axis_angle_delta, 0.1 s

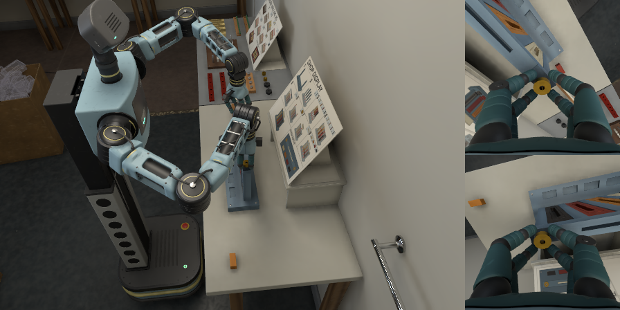R 463 -149 244, 0 0 -100, 19 98 0, 16, tips 18 -16 131, 19 16 131, -19 16 131, -19 -16 131. L 464 147 243, -1 0 -100, -75 67 1, 16, tips 19 16 131, 19 -16 131, -19 -16 131, -19 16 131. Base. Camera 369 -977 1180, 4 68 -73, 99 -10 -4

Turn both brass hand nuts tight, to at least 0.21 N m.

right position: 0.0 0.0 0.0; rotation: 0.00 0.00 1.00 34.5; gripper: 1.5; index: 0.0 0.0 0.0; middle: 0.0 0.0 0.0; ring: 0.0 0.0 0.0
left position: 0.0 0.0 0.1; rotation: -0.01 0.00 1.00 34.5; gripper: 1.6; thumb: 0.0 0.0 0.0; index: 0.0 0.0 0.0; middle: 0.0 0.0 0.0; ring: 0.0 0.0 0.0
base: 0.0 0.0 0.0
